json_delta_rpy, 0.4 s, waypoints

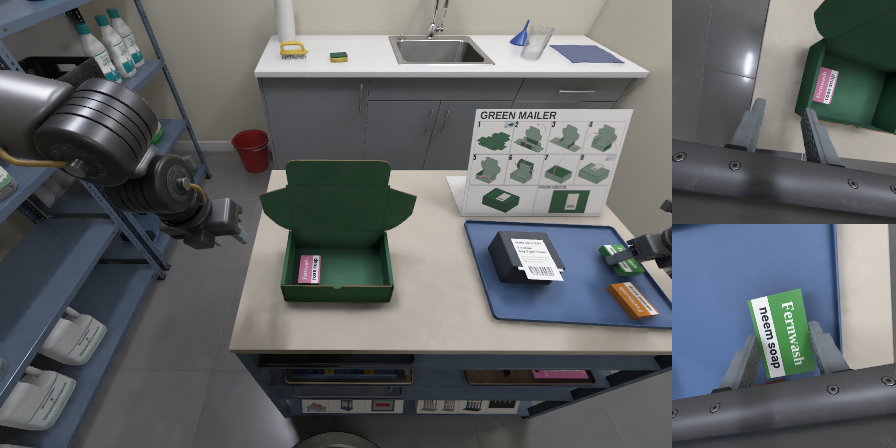R 550 -725 918, 31 1 -95, 3 -100 0, 51. L 478 199 1092, 34 -13 -93, -1 -99 14, 40. Base. Head 0 48. Camera 130 -1 1521, 67 0 -74, 0 -100 0

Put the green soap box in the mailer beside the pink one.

{"right": {"position": {"x": -3.0, "y": 25.8, "z": 77.3}, "rotation": {"roll": 0.0, "pitch": 0.0, "yaw": 0.1}, "grip": 0.42}, "left": {"position": {"x": -0.5, "y": 0.5, "z": 0.2}}, "base": {"forward": -0.1, "left": 0.0, "turn_left": 0.0}}
